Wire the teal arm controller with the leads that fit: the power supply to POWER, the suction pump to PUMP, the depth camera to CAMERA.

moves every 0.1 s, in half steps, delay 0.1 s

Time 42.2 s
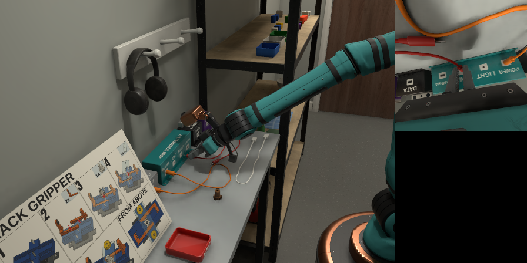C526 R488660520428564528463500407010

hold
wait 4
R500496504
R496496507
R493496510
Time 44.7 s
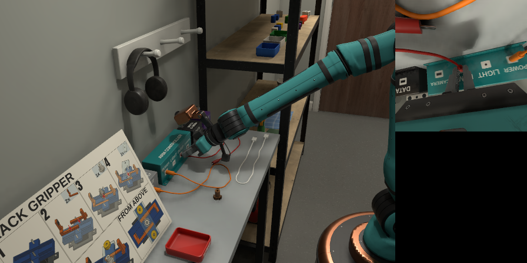C526 R483660523428563529463500407010

R504498502500500500518
hold
hold
hold
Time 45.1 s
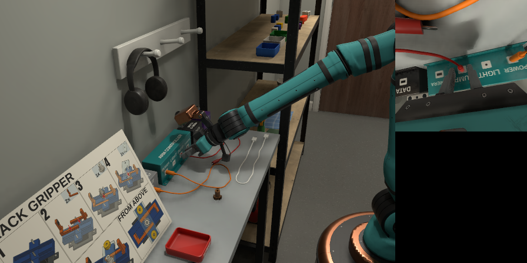C526 R483660523428563529463500407028

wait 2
R518478496499496497500
R535462494498490495497
R541460495497484492507
R538470497497478492500
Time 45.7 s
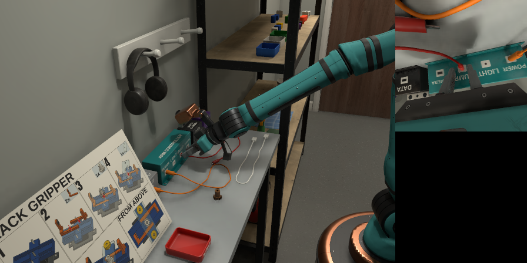C526 R485658522428564528464500407027

R527484501497476492500
R522488500497474492500
R523490499498474495500
R525490500497474496500
